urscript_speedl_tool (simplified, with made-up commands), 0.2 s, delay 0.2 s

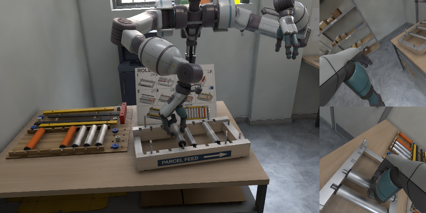R 45 568 983, 21 98 3, -96 22 -15, 12, tips 21 36 153, 23 81 155, 9 55 79. L 602 332 1311, 0 100 0, -4 0 100, 119, tips 21 14 152, 30 -130 154, 6 -130 154. Base. Camera 1512, -2 42 91, 100 5 0

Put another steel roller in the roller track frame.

right: speedl(in_tool([-0.005, 0.010, 0.041, 0.01, 0.08, 0.07]), a=5)
right: rq_move(255)
right: set_thumb([0.008, -0.002, 0.000])
right: set_index([0.000, 0.000, 0.000])
right: set_middle([0.000, 0.005, 0.000])
left: speedl(in_tool([0.000, 0.000, 0.000, 0.00, 0.00, 0.00]), a=5)
left: rq_move(0)
left: set_thumb([0.000, 0.000, 0.000])
left: set_index([0.000, 0.000, 0.000])
left: set_middle([0.000, 0.000, 0.000])
set_base([0.000, 0.000, 0.00])
